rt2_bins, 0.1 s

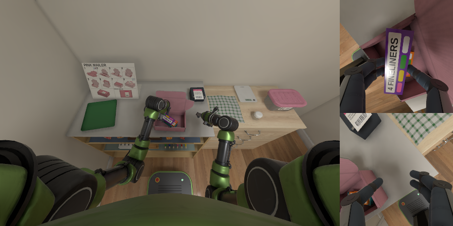R 486 -231 986, 41 -2 -91, -53 -82 -22, 58, tips 0 -38 145, 12 37 146, -12 37 147. L 522 38 972, 0 0 -100, 80 -60 -1, 42, tips 0 29 145, 12 -30 146, -12 -30 146. Base. Head 0 57. Camera 103 -1 1670, 54 0 -84, 0 -100 0

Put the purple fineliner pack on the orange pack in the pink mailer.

0 128 128 128 128 128 128 138 128 128 128 128 128 128 128 128 128 131 124 118 128 127 130 199 128 128 128 128 128 128 128 128 128 128 128 128 128 128
